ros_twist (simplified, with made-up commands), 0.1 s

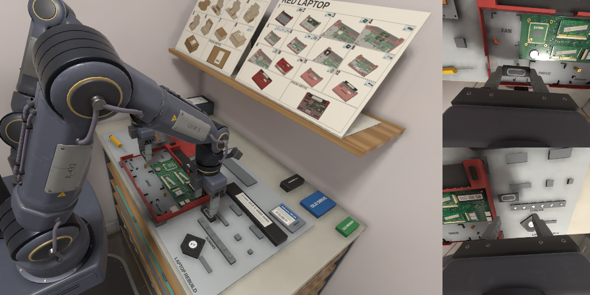R 423 -235 103, 0 0 -100, 1 -100 0, 68. L 372 94 87, 1 0 -100, -2 -100 0, 59. Base. Camera 134 -632 620, 53 64 -55, 81 -58 10

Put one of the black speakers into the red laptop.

right_twist: {linear: {x: 0.000, y: 0.000, z: 0.000}, angular: {x: 0.00, y: 0.00, z: 0.00}}
right_gripper: {position: 0.068}
left_twist: {linear: {x: -0.114, y: 0.070, z: -0.089}, angular: {x: 0.03, y: -0.04, z: 0.07}}
left_gripper: {position: 0.054}
cmd_vel: {linear: {x: 0.000, y: 0.000}, angular: {z: 0.00}}
